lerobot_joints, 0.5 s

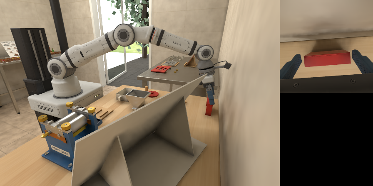R joints -16 62 47 -6 54 19, 834 198 929, 31 0 -95, -1 -100 0, 110. Torso joints 498. Base. Camera 786 -554 1245, -39 83 -39, 91 41 -2
{"j1.pos": -15.7, "j2.pos": 61.6, "j3.pos": 47.1, "j4.pos": -6.0, "j5.pos": 54.2, "j6.pos": 18.9, "grip.pos": 100, "t1.pos": 497.6, "forward.pos": 0.0, "left.pos": 0.0, "turn_left.pos": 0.0}

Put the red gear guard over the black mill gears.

{"j1.pos": -15.5, "j2.pos": 64.3, "j3.pos": 46.1, "j4.pos": -6.1, "j5.pos": 52.4, "j6.pos": 18.9, "grip.pos": 100, "t1.pos": 497.7, "forward.pos": 0.0, "left.pos": 0.0, "turn_left.pos": 0.0}
